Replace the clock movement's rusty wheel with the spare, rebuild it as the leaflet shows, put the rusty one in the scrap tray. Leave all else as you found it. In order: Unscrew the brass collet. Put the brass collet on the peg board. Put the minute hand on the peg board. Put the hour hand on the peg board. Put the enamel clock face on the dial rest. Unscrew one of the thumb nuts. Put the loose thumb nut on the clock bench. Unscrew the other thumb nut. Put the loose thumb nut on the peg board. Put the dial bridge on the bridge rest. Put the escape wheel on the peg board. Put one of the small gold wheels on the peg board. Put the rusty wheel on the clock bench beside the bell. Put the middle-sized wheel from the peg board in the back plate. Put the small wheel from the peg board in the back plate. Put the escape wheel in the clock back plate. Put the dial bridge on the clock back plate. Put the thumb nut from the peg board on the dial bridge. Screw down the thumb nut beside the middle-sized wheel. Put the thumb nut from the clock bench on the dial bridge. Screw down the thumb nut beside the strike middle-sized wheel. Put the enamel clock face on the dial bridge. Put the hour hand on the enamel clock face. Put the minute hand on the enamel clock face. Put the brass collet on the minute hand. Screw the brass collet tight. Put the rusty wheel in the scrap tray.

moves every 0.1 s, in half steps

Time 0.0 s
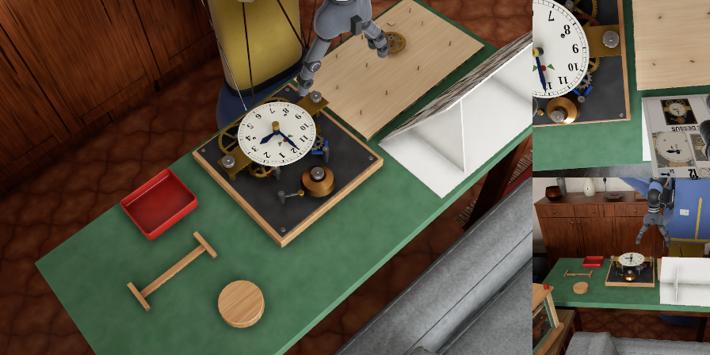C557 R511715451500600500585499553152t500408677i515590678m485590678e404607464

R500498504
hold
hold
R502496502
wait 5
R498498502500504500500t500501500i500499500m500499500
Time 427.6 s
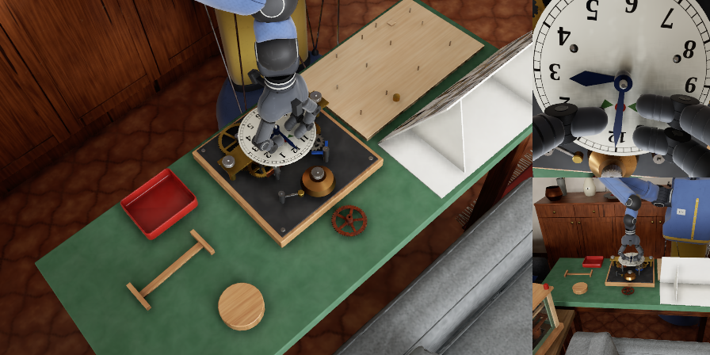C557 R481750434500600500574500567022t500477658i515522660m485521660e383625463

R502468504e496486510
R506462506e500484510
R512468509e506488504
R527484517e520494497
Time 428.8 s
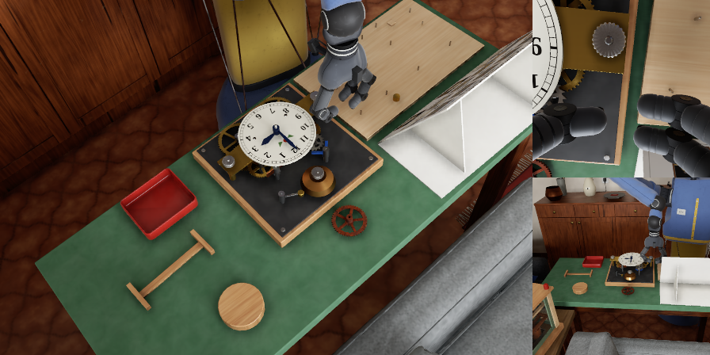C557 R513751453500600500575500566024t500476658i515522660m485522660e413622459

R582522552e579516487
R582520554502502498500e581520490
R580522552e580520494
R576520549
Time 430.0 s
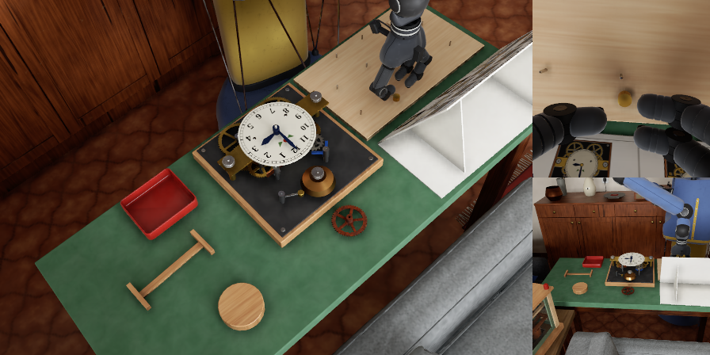C557 R545760473501600501576499565024t500476658i515522660m485522660e447628457

R502530504
R500532504
R500528502498502500500
R500526502
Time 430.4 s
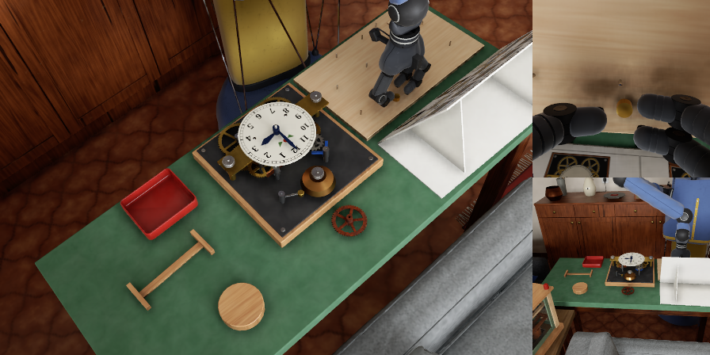C557 R545766473500600501576499565024t500476658i515522660m485522660e449631456

R500524502
R500514502
R502506502
R502502502
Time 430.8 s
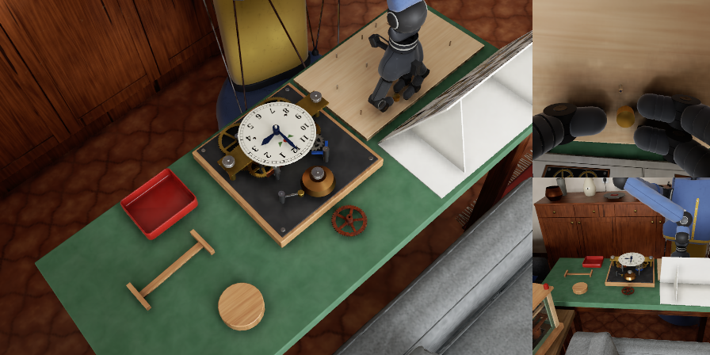C557 R545771473500600500576500565024t500476658i515522660m485522660e450634455

hold
R500500502
hold
hold
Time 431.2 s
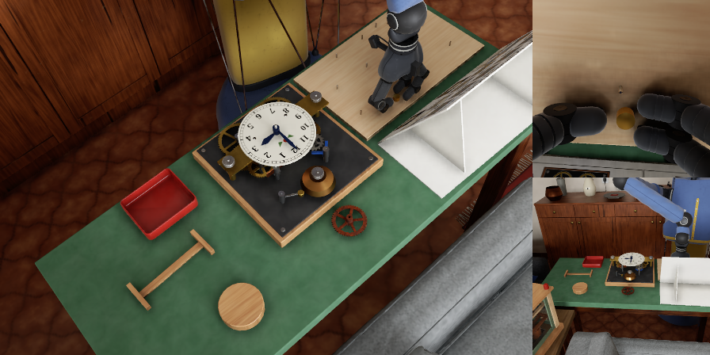C557 R545772473501600500576500565024t500476658i515522660m485522660e450635454

hold
Rt500505500i500495500m500495500
R500496504
Rt500505500i500495500m500495500
R500498502t500503500i500495500m500495500
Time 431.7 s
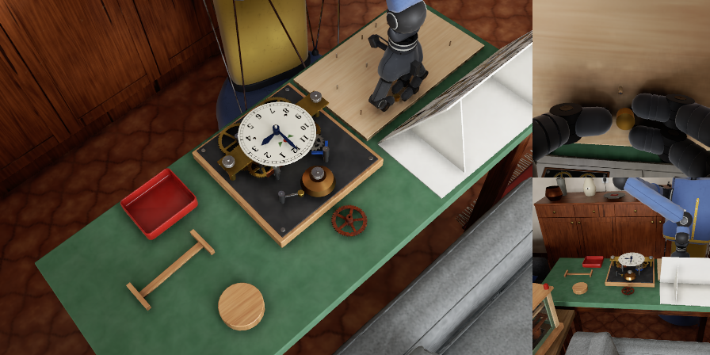C557 R544771473501600500576500565015t500481658i515518660m485518660e450635455

Rt500503500i500495500m500495500
Ri500495500m500495500
Rt500503500i500495500m500495500
Rt500504500i500495500m500495500
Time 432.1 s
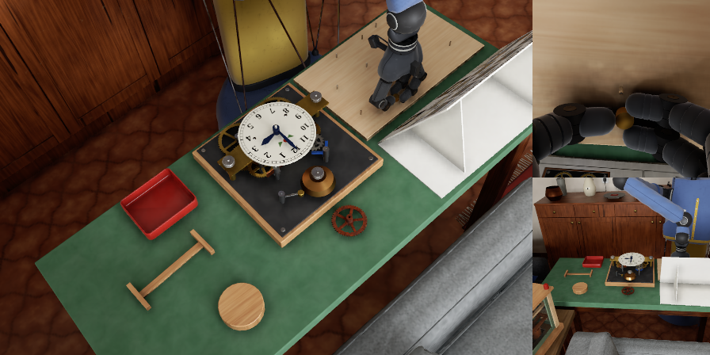C557 R544772473501600500576500565006t500484659i515512660m485512660e450635454

Rt500504500i500495500m500495500
Rt500500499i500499499m500499499
Rt500501498i500499498m500499498
hold
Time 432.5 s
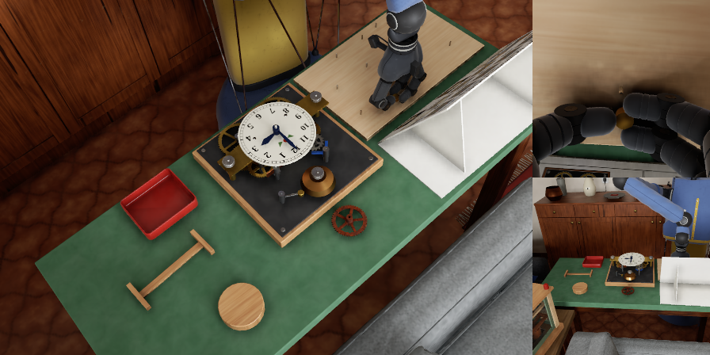C557 R544772473501600500576500565004t500484658i515511660m485511660e450635454

Rt500503499i500498499m500497499
hold
hold
hold
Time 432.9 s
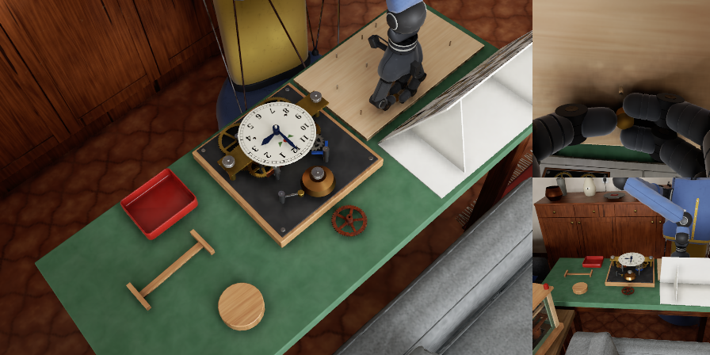C557 R544772473501600500576500565003t500485658i515511660m485510660e450635454

hold
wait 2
R502502502
R502504502
R500506502
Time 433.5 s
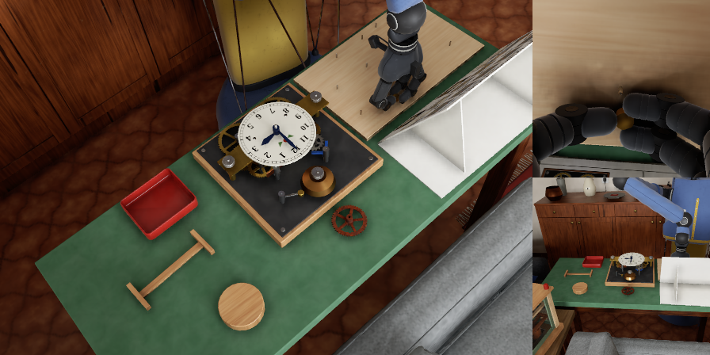C557 R544772473501600500576500565003t500485658i515511660m485510660e450635454

hold
hold
R500488502
R500476502
R500464502
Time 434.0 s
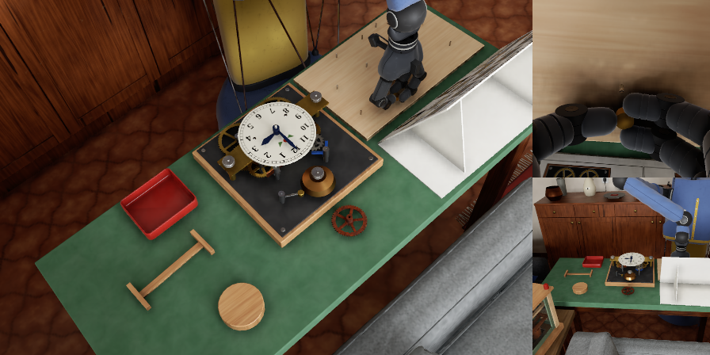C557 R544770473501600500576500565003t500485658i515511660m485510660e449634455

R496456502500498500500
R480456493500494500500
R461460482500488502500e454472506
R439462471500480502500e434470505
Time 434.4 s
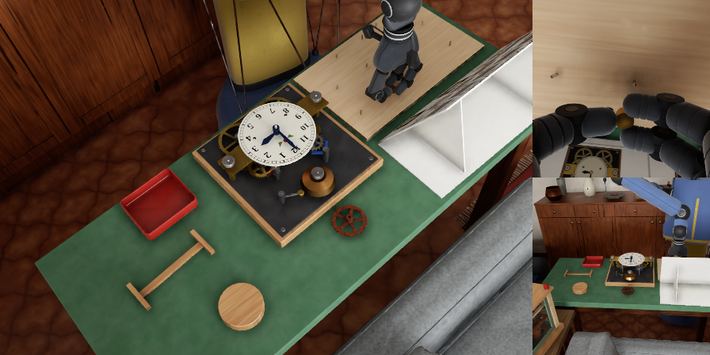C557 R541762471501600500574500567003t500485658i515511660m485510660e442628456

R425464465500474500500e418472504
R418462460502472500500e412474508
R416462460502472502500
R418462460500472502500
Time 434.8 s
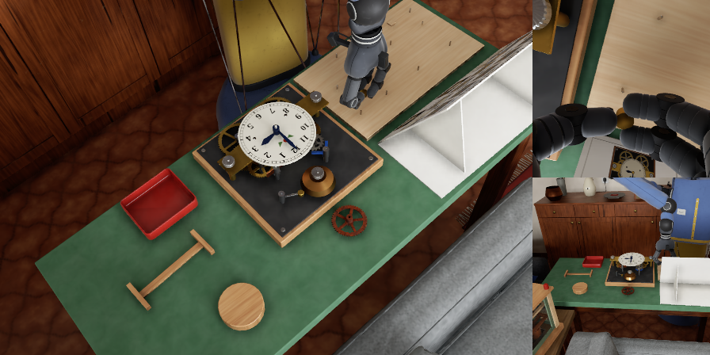C557 R522753462501600501557499582003t500485658i515511660m485510660e422622458

R418462460500472502500e413480516
R418464460500472502500e415480520
R418464460498472502500e417486520
R416466460498472502500e419490520
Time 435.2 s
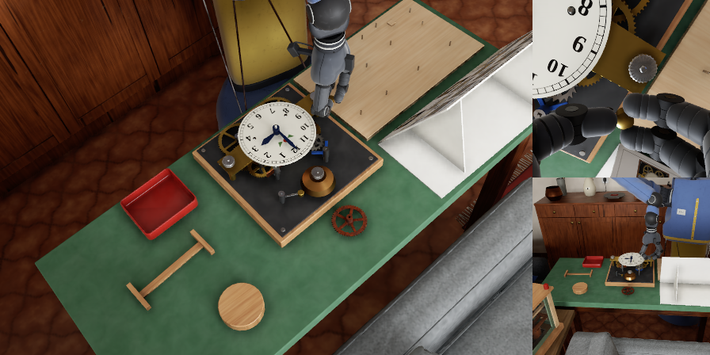C557 R505746454501600501540499591003t500485658i515511660m485510660e402617463

R416468460500472502500e413510512
R418470460500472502500e412528506
R420474460500472502500e421520513
R431480467500476502500e441506517
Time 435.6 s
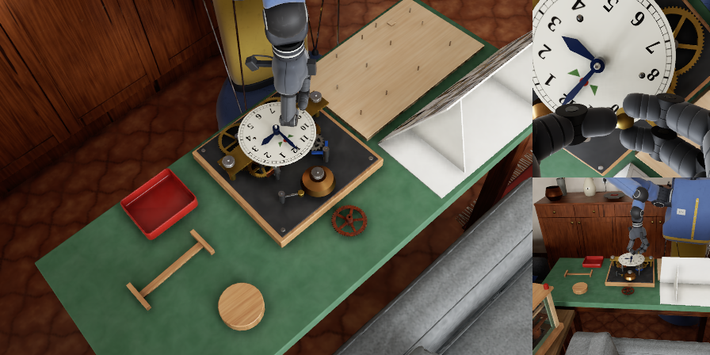C557 R484739443501600501517499599003t500485658i515511660m485510660e382620466

R449488476500482502500
R471504485498490502500
R484518493
R492524498
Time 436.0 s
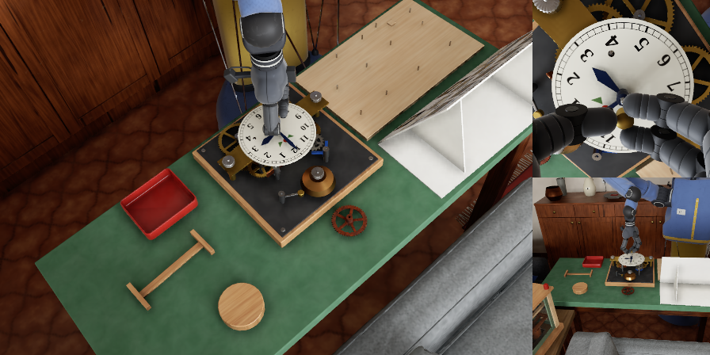C557 R476741439501600500508499600003t500485658i515511660m485510660e376622468

R498522500
R500512504
R502502504
hold
